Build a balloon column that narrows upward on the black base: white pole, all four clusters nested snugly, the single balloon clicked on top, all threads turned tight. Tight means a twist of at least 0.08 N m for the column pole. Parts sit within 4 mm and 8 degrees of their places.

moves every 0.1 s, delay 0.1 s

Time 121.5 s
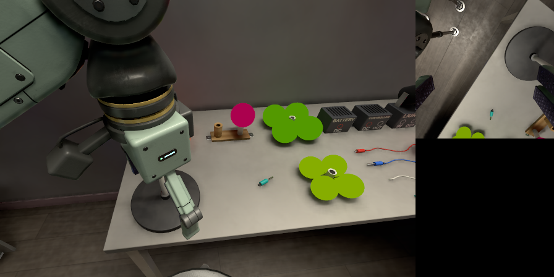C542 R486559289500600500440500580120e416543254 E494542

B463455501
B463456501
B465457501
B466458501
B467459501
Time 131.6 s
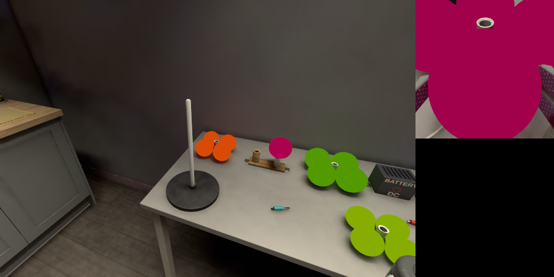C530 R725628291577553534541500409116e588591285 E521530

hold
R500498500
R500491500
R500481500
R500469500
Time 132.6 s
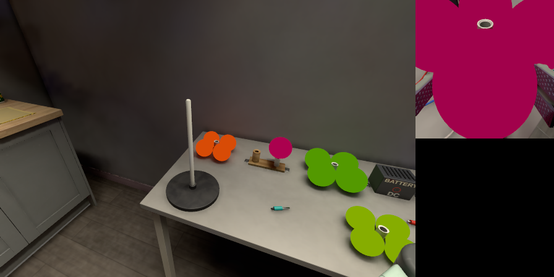C530 R725611291577553534540500409111e588583286 E521530

hold
hold
R500500500
hold
hold
R491496503500499500500
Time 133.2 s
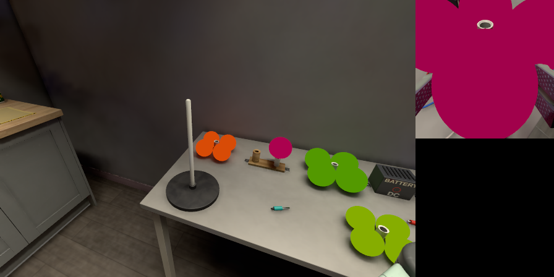C530 R725611291577553534540500408112e588583286 E521530

R481492507500498499500
R467486512501497499500
R456483515500496500500
R448479517500495500500
R443477519500495500500
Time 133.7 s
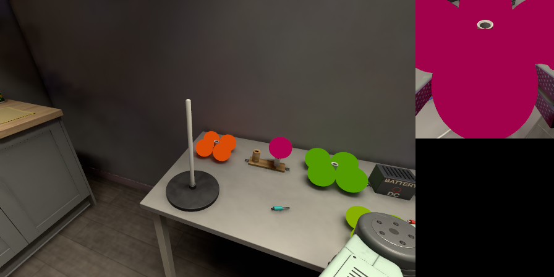C530 R707603297576552539546500411112e575581305 E521530

R443478519500495500500
R442478520500494500500e459487535
R443477519500494500500
R443476519500494501500
R443478519500494501500
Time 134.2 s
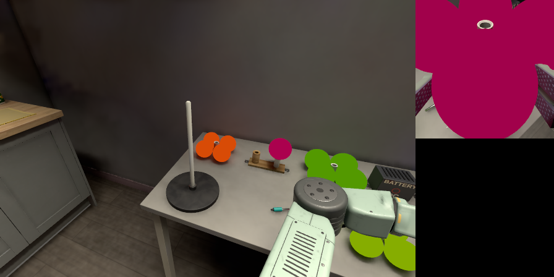C530 R677593307573551546554500416112e554577322 E521530

R443477519501494500500
R442477519501495500500
R442477519500495500500
R441476520500494500500
R443477520500494500500
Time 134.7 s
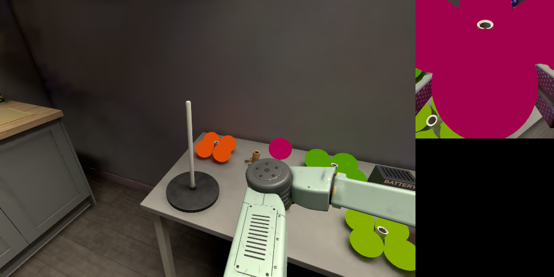C530 R650582316569550552560500420112e536573330 E521530

R443477520500494500500
R442476520500494500500
R443476519500494500500
R442476519500494500500
R443477520501495501500
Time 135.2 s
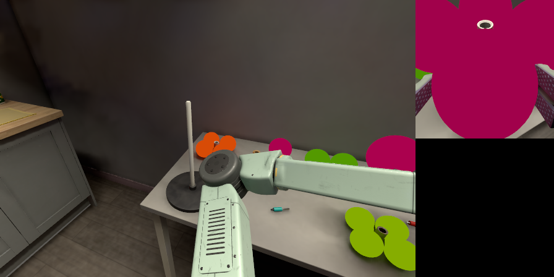C530 R617569327563549560569499427112e506570335 E521530

R443476520501495501500
R442476520500494500500
R442476520500494500500
R443476520500494500500
R443476520500494500500
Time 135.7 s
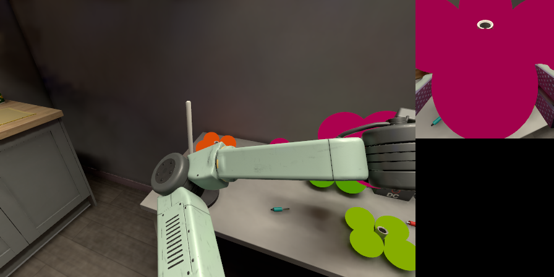C530 R590558336558549565575500433112e485570332 E521530

R443476520500494500500
R442476521500494500500
R443476520500494501500
R441476521500494500500
R444476520500495500500
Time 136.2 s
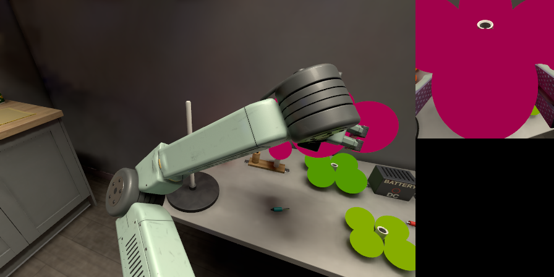C530 R557544347551549571581500442112e460573321 E521530

R443476521500495500500e463495472
R444477520500494500500
R442476519501494500500
R445479519500494500500
R445482520500494500500
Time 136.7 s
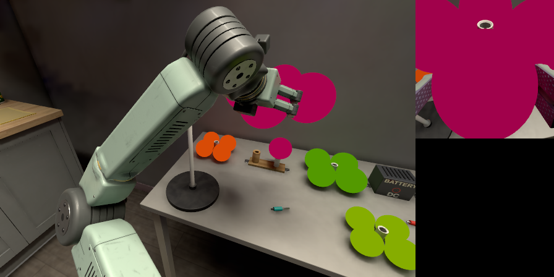C530 R530532356544549575586500449112e447572311 E521530

R446487519500495500500
R448491518501495500500e487507486
R449495519501495500500e489509488
R451498519500495500500e489510488
R450499519500495500500e489507487
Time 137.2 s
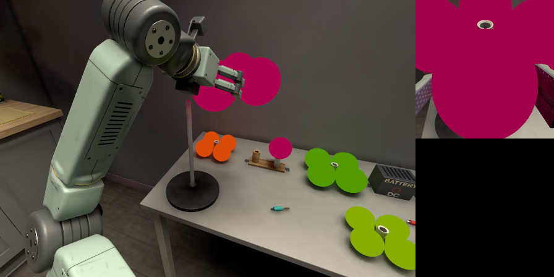C530 R502527367538549578590500457112e438575303 E521530

R452501517500495500500e491508489
R454504517501495500500
R460508515501496500500
R475515510
R489521505
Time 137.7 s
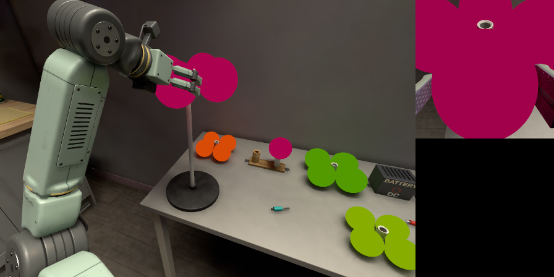C530 R479530375532549581593500463112e433582296 E521530

R499522502
R501519501
R501511500
R501504500499500500500
hold
